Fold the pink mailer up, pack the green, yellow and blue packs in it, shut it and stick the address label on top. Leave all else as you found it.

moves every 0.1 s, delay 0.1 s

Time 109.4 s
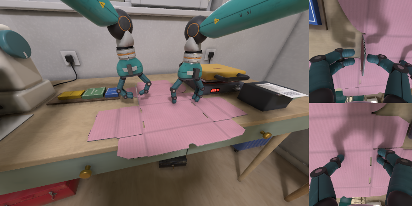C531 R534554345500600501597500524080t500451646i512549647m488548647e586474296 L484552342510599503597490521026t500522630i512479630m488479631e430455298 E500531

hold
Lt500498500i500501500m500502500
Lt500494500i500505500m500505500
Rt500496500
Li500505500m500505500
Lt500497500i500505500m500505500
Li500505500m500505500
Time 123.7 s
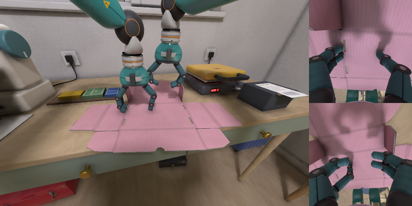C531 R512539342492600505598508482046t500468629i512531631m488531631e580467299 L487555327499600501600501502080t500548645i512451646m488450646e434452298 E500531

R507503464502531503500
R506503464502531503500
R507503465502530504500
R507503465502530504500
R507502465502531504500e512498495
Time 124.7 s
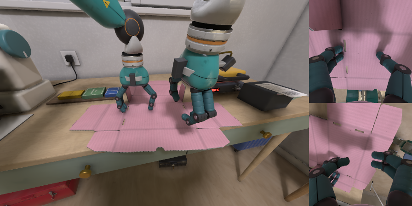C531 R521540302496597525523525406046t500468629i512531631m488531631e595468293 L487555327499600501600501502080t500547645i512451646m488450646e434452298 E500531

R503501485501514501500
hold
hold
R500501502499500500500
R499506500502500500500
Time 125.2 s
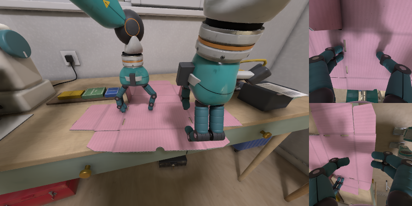C531 R522540296499596527506527404046t500468629i512531631m488531631e595470294 L487555327499600501600501502080t500548645i512451646m488450646e434452298 E500531

R499518496507501500500e493513502
R499527492512501500500e489523502
R499529492513501501500e488529501
R499527493511500501500
R500523497506500500500
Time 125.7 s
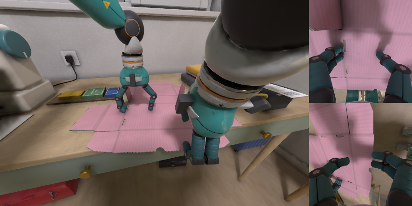C531 R522551293498591542504542409046t500468629i512531631m488531631e590482294 L487555327499600501600501502080t500547645i512451646m488450646e434452298 E500531

R499519500
R500519501
R500517503500500500500
R500509509
R500503514
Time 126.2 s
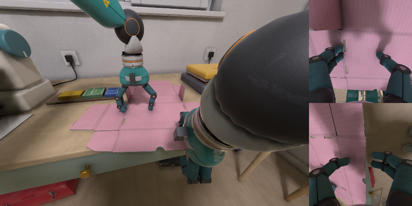C531 R521560293499589546504546411046t500468629i512531631m488531631e589488293 L487555327499600501600501502080t500547645i512451646m488450646e434452298 E500531

R500500515e502492501
R499496513e501490502
R499486509e502486503
R500477507499500500500e504482503
R500474511496500500500e505477503
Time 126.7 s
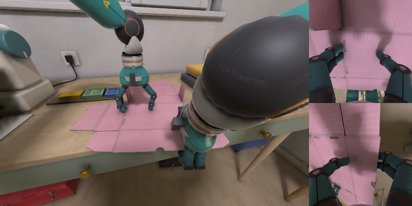C531 R521557299498589545504546411047t500468629i512532631m488531631e590482294 L487555327499600501600501502080t500548645i512451646m488450646e434452298 E500531

R500476516493500500500i500499499m500499499e506474502
R499479522490500500500i500497498
R498483527488500499500m500496498
R498490531487500499500i500495498m500495498
R498496533487500500500i500495498
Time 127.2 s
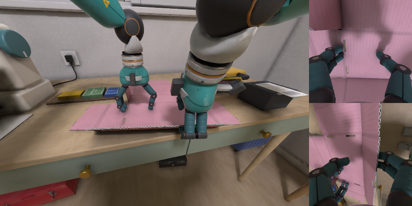C531 R521546307500595531505531405049t500468629i512534631m488534631e593470295 L487555327499600501600501503080t500548645i512451646m488450646e434452298 E500531

R499503533486501500500i500495499m500495499
R499509532484501500500i500495499
R499516530484500500500m500495500
R499516524487500500500i500496500
R500511514
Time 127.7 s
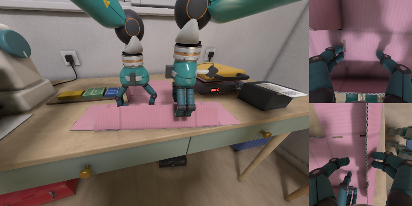C531 R520549321500600504504504400047t500468629i512531630m488532630e587472296 L487555327499600501600501503080t500548645i512451646m488451646e434452298 E500531

hold
hold
R501501499496500506500t500499502i500498502m500496501
R502498493492500512500t500495507i500503512m500501511
R503497490490499515500t500491512i500505513m500503512
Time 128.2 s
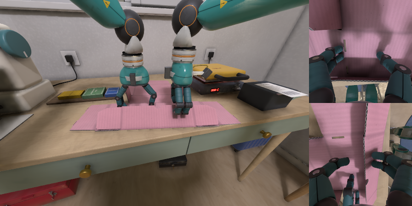C531 R520549322494600496505496400046t500467630i512531631m488530631e591474295 L487555327499600501600501503080t500548645i512451646m488451646e434452298 E500531

R503499490490499516500i500505511m500505511e523507488
R503501492489500515500i500506508m500507508
R503503494489500515500t500498502i500506505m500507505
R503506495489500515500
R503506497489500514500t500501499i500501499m500502500
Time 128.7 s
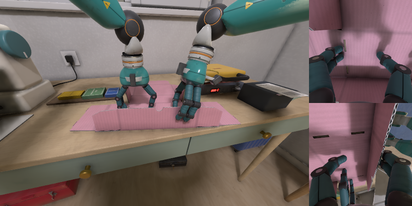C531 R521548316467592477509479403068t500458643i512543647m488543647e601480289 L487555327499600501600501503080t500548645i512451646m488451646e434452298 E500531

R503506498488499514500t500500499i500498496m500499499
R503507498489499514500m500499498
R502509498492500510500i500498496m500498497
R501510499495500506500i500499497m500498497
R500511500m500499497
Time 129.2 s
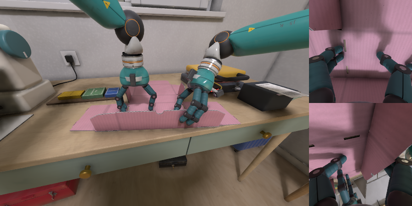C531 R522551314448577462516465408065t500459641i512541643m488542645e603488285 L487555327499600501600501503080t500548645i512451646m488451646e434452298 E500531

R500514499i500500499m500499498
Rt500497501
Rt500495502m500497499
R500512496t500494502
Rt500493503i500499501
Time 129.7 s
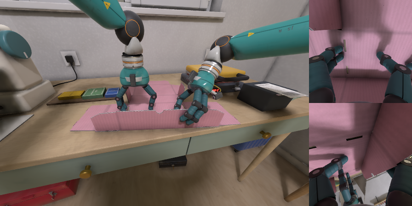C531 R522552315447576463517467407063t500462640i512541641m488543642e603489285 L487555327499600501600501503080t500548645i512451646m488451646e434452298 E500531

Rt500492503m500496500 L498511499t500498500i500503501m500503501
R501513497t500492503 L499496499t500491500i500508501m500508501
R501514498t500491503i500499501m500495500 L499479499t500482499i500515500m500515501
Rt500489503 L501463501501500499500t500477497i500518499m500518499
Rt500487504i500498501 L501460500501498500500t500480496i500517498m500517498
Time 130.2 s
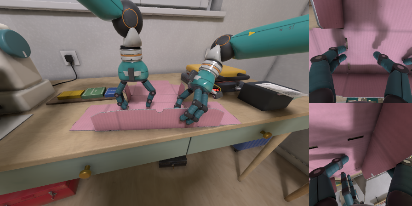C531 R522551315447576463517467407062t500463640i512542642m488543642e603489285 L487547327500600501600500502052t500533644i512464646m488463646e432446296 E500531

Rt500486504m500494500 L499471499500496500500t500508496i500498493m500498493
Rt500485503 L499488500t500510493i500500485m500500485
Rt500484502 L499499501499499500500t500506488
Rt500483502i500499500 Lt500495494i500497502m500497502
R500501501500500500500t500482502 L500501501t500491496i500502503m500503503
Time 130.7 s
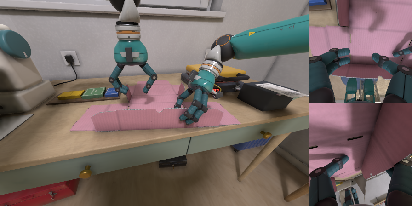C531 R522551315446576463517467407061t500463641i512540643m488541643e604489285 L486539326499600501600501506047t500532633i512468634m488468634e430442295 E500531

Rt500481502 Lt500488496i500508500m500509500
Ri500501500 Lt500491496i500511496m500511496
Li500509494m500508494
Rt500492499 Lt500496495i500507492m500506492
Rt500495501m500499500 Lt500507500i500498497m500498497
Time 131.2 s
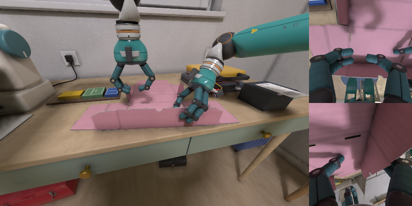C531 R522550316446576465517469407071t500452643i512541643m488539643e604488285 L486539326499600501600501506024t500520629i512479631m488479631e430441295 E500531

R500508498497500498500t500506501i500498500 L499498500500498500500t500511501i500491500m500491500
R501514495494500497500t500511501i500495500m500497500 L496491498500494500500t500512503i500489502m500490502
R502518492492500496500t500512500m500495499 L493488495499489500500
Ri500496499 L491493492499484500500t500504501
R503518490494499497500t500508500 L490498491500482500500m500498500
